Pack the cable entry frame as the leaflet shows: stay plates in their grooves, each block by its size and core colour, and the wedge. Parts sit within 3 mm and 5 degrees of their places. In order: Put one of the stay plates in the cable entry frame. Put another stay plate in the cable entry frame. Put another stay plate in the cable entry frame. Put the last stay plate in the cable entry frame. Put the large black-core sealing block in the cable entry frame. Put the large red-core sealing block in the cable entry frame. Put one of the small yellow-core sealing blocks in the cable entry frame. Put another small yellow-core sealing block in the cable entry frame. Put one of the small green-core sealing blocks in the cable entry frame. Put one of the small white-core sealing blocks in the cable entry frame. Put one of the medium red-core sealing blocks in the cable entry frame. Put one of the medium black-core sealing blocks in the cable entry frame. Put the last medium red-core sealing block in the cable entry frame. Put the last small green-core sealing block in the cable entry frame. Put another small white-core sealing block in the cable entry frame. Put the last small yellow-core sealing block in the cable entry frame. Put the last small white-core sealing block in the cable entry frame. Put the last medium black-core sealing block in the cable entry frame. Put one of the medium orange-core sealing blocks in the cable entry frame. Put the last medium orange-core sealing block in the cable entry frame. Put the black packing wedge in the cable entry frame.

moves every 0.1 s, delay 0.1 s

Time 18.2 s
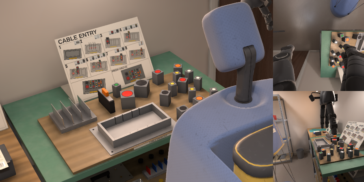C532 R605692667500600499410500457152t500408677i515590678m485590678e678588585

R499498498
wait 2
R501498499
hold
R501497498501501501500
R502497498501502501500
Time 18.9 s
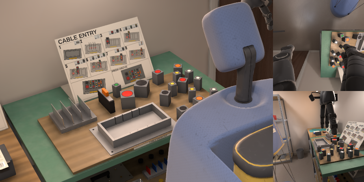C532 R605692667500600500410500457152t500408677i515590678m485590678e679589584

R503496498500502501500
R502495498500502501500
R502495498501502501500
R504495497501502502500
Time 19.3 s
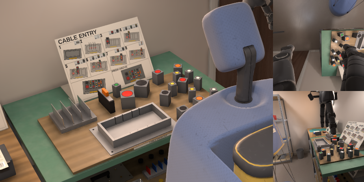C532 R607691667498600501408498460152t500408677i515590678m485590678e681590583

R505495497501502502500e508503495
R505495498501502502500
R504494498501502502500
R504494497500503502500
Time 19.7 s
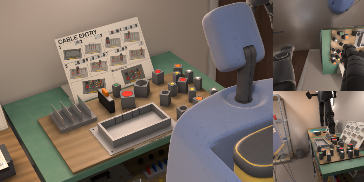C532 R609689667495600502407496463152t500408677i515590678m485590678e685591580

R505494497500503503500
R506493498501503503500
R507493497501504503500e511505493
R506493497501504503500
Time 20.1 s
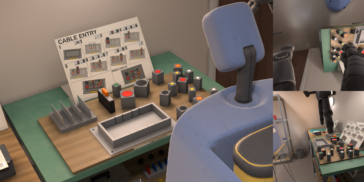C532 R612687666490599503405491469152t500408677i515590678m485590678e690593577

R505493497501504503500
R506494497501504503500
R507493497501504504500e514509492
R507493496500504504500e514509491
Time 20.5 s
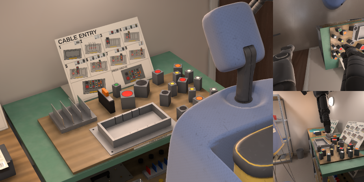C532 R615685666484599505404486474152t500408677i515590678m485590678e696596574

R507492496500504504500e515511492
R507493496501504504500e516512492
R506493496501504505500e517513492
R506493496500505505500e516514492
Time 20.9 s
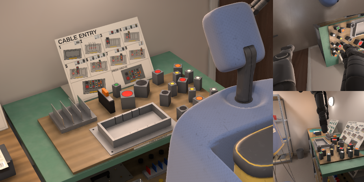C532 R618682665478597506404480479152t500408677i515590678m485590678e703601569

R507493496500505505500e516515493
R506494496500504505500e517516492
R505494496500504505500e516516493
R505494496500505506500e516518493
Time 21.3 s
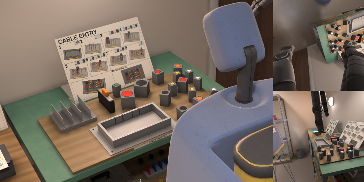C532 R621680664470595508405471487152t500408677i515590678m485590678e710607566

R505493496500505506500e517519492
R505494496500504506500e517520493
R504494496500504506500e516520494
R503494496500504506500e516521494
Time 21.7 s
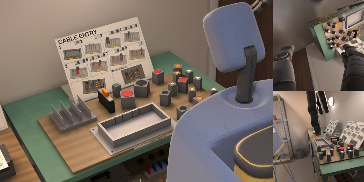C532 R623678663462592510408462494152t500408677i515590678m485590678e717614562

R502494496500504507500e515522495
R502494496499504507500e515523495
R501494496499504507500e514523497
R500495496499504507500e514524497
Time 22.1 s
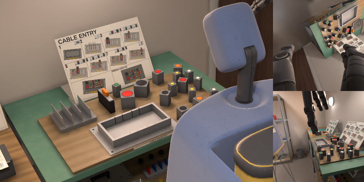C532 R623676662454588512411454499152t500408677i515590678m485590678e723623560

R499495496499503507500e513525498
R498494496499503507500e513527499
R498494496499503508500e512527499
R497494496498503508500
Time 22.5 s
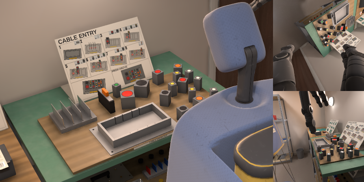C532 R623674661445582513417444504152t500408677i515590678m485590678e728634559

R496494496498503507500
R494493497499502507500
R493493497499501508500e508528504
R492493497498501508500e507527504
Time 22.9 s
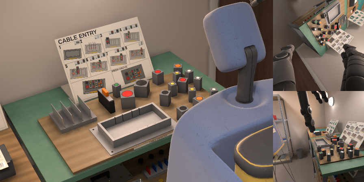C532 R621672660436576513424435509152t500408677i515590678m485590678e732645560

R491492496498501508500e506528506
R490492496498501508500
R489491497498501507500
R487491497498500507500
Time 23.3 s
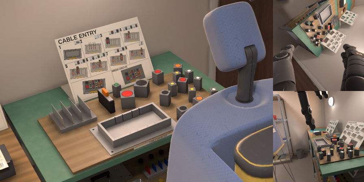C532 R616668659427568511433426513152t500408677i515590678m485590678e734656563

R486490496498500508500
R485490496497500508500
R484489497497499507500e498523514
R483490498497499507500e495524517
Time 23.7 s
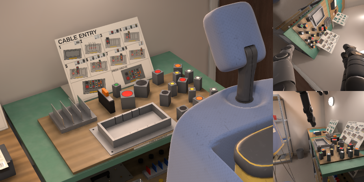C532 R610665658421561508441421515152t500408677i515590678m485590678e733667569

R481491499497499507500e495526518
R478493500496498507500
R475496502495498506500
R472499505494498506500e487523526
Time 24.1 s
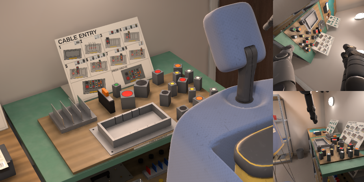C532 R601663658415553503449416520152t500408677i515590678m485590678e729679580

R470502507493499505500e486520525
R470506508493499504500e486517524
R469508508493499503500e484517527
R467510508492498502500e480516528
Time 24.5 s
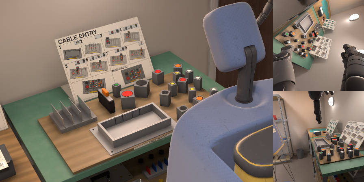C532 R588666661412548496453416528152t500408677i515590678m485590678e720689594

R465511508492498502500
R463511506493499501500
R462511505493499500500
R461510503493498500500e474513527
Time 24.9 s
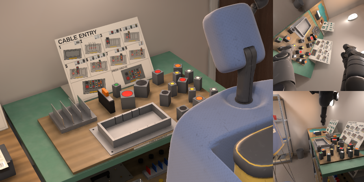C532 R572671665412546488453419537152t500408677i515590678m485590678e708696608

R460509502494498500500e474509527
R458509500494498499500e472509526
R457508498494498499500e470509527
R457507497495497498500e469507525
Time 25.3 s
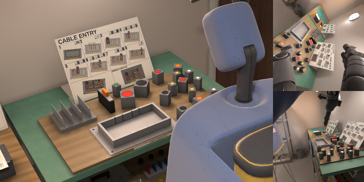C532 R554676665413545480451424543152t500408677i515590678m485590678e695700621

R456507495495497498500e468505525
R455506492495497497500e465505525
R454505490496496497500e465500524
R453504489498496497500e463498524
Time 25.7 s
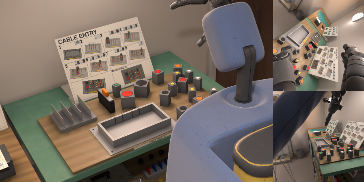C532 R532679662417547471444430545152t500408677i515590678m485590678e679701632

R452504487499495497500e463494523
R451505484500494497500e464491521
R451505482501493496500e461487521
R453504481503492496500e463483518
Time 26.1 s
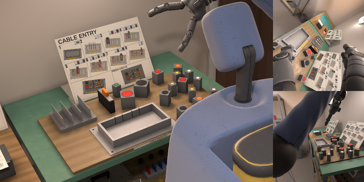C532 R511682655423552463436434539152t500408677i515590678m485590678e661697642

R456504481504491497500e466481515
R460505481505491497500e468479513
R463505481506491497500e469478511
R466506481506492497500
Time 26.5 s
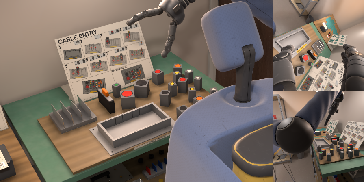C532 R496685647431558457429434526152t500408677i515590678m485590678e645687648

R468506482506492497500e473476507
R469506483506492496500e476468506
R471506483506493496500e475472505
R473508483506493496500e474476504
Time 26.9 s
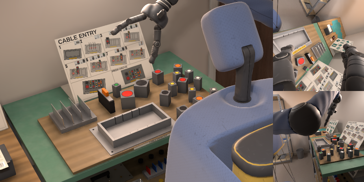C532 R482689639440566454423437509152t500408677i515590678m485590678e632676651

R476508485506493496500e474473502
R478508486506493496500e476473501
R479507487507494496500e475473500
R481508488507494495500e475473499
